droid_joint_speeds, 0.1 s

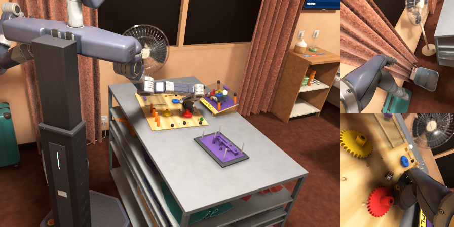R joints 8 49 69 56 -6 -83 -119, 551 -429 6, 20 -18 -96, 66 75 -1, 4, tips 18 33 106, 18 60 108, 6 44 68, -10 40 60, -21 40 54. L joints 93 67 -43 99 75 -100 -10, 367 495 325, 0 0 -100, -100 0 0, 96, tips 15 12 123, 21 -106 124, 4 -106 125, -13 -107 122, -28 -104 102. Torso joints 660. Base. Camera -1013 -669 924, 84 19 -52, 28 -96 10

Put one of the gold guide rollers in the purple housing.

[-0.08, 0.09, -0.08, 0.37, -0.03, -0.36, 0.13, 0.98, 0.000, 0.000, 0.000, 0.000, 0.000, 0.000, 0.000, 0.000, 0.000, -0.004, 0.014, 0.003, 0.000, 0.000, 0.000, 0.01, 0.00, 0.00, 0.00, 0.00, 0.00, -0.01, 0.00, 0.000, 0.000, 0.000, 0.000, 0.000, 0.000, 0.000, 0.000, 0.000, 0.000, 0.000, 0.000, 0.000, 0.000, 0.000, 0.000, 0.000, 0.000, 0.00]
